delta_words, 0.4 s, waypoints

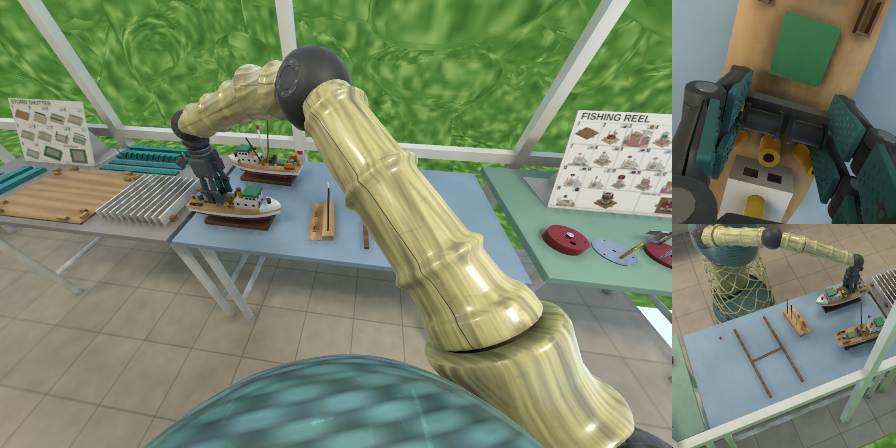R -412 481 640, 0 100 -1, 14 1 99, 53. Base. Camera 1407, 0 71 71, 100 0 0

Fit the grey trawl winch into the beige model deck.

R right 1 down 6 away 1 cw 1 close 10 B500500500
